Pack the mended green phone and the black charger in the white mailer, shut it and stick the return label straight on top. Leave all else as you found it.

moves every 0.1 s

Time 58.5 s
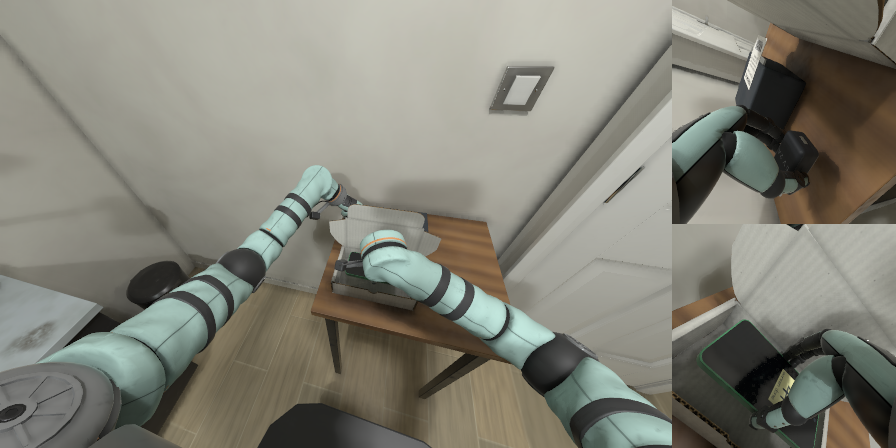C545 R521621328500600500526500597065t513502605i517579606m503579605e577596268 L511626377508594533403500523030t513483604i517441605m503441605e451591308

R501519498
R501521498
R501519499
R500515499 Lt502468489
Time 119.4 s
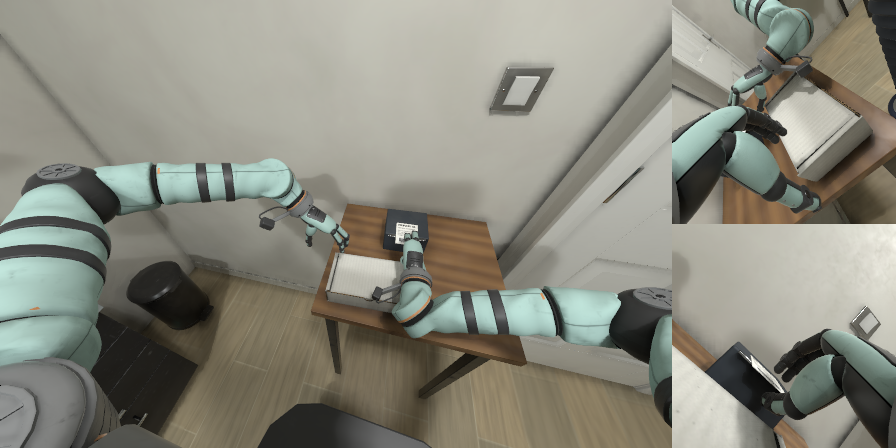C545 R543617342517566573516425564024t513521604i518558605m503557605e595573273 L490608338501600500402501521072t513503604i518419605m503419605e407545310

R501499504t500502500i500499500m500497500 Lt500497500i500502500m500503500
R502499510t500504500i500497500m500495500 Lt500492500i500508500m500508500
R502498511501500500500m500495500 Lt500488500i500512500m500512500
R502498509t500504500i500496500m500495500 Lt500489500i500511500m500512500
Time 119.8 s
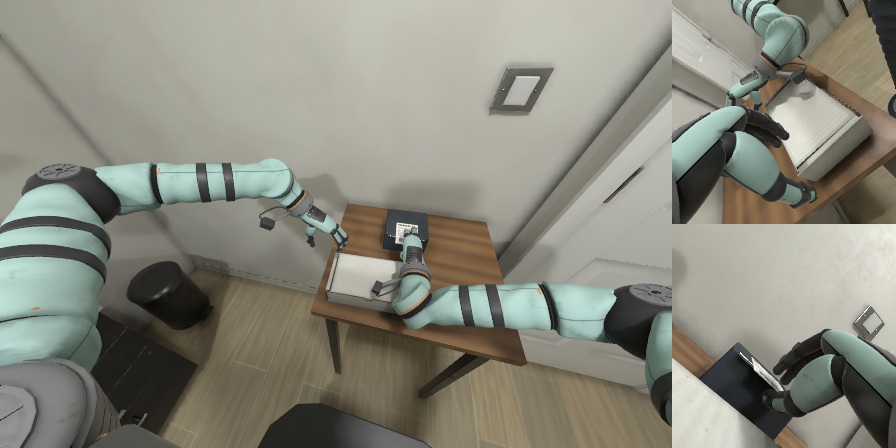C545 R544617347517566573516425564017t513524604i518555605m503553605e594572274 L490609338500600500402501521053t513494605i518428606m503428605e407545310

R501498504t500503500i500496500m500495500 Lt500489500i500511500m500512500
R501498500t500503500m500495500 Lt500490500i500505500m500505500
Rt500503500i500496500m500495500 Lt500497500i500505500m500505500
Rt500503500i500496500m500495499 Lt500497500i500504500m500504500
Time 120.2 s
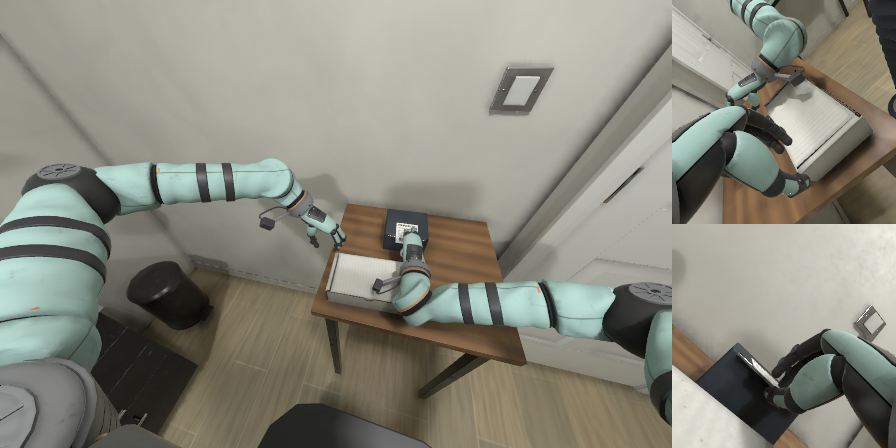C545 R544617348517566573516425564008t513528604i518551605m503547605e594572274 L490608338500600500402501521036t513485605i518437606m503437605e407545310

Rt499503500i500496500m500494499 Li500502500m500501500
Rt499504500i500496500m500496500 Lt501487498i500508499m500504499
Ri500496500m501500500 Lt500499500i500502500m500501500
Rt500505500i500496500m500500499 Lt500501500i500499500
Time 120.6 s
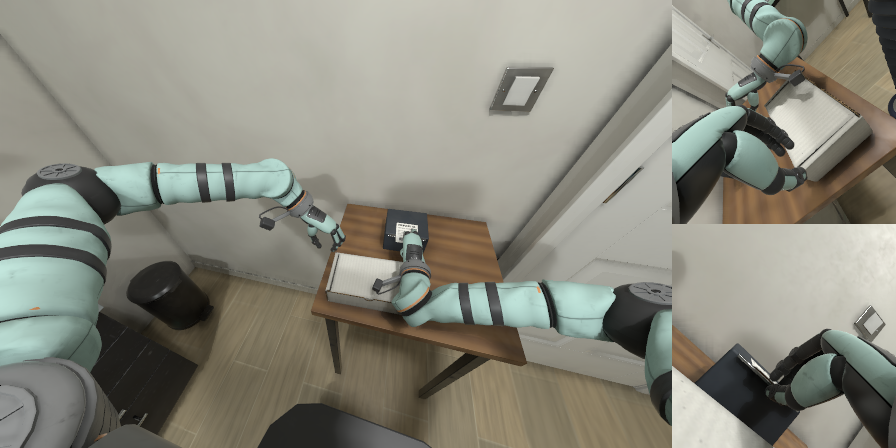C545 R544617348517566574516424564003t513530605i518546605m504545606e594572274 L490608338501600500402501521026t513479604i518442605m503440605e407545310

R501496500t500499500i500495500m500500499 Li500497500
R501491500t501506498i500497499m500496499e499493503 L502499499
R500486499503500499500t502518493i499490495m501492497e500493502 L512499497
R500481498506500498500t503528486i498485491m501490495e501497500 L521498494501500501500
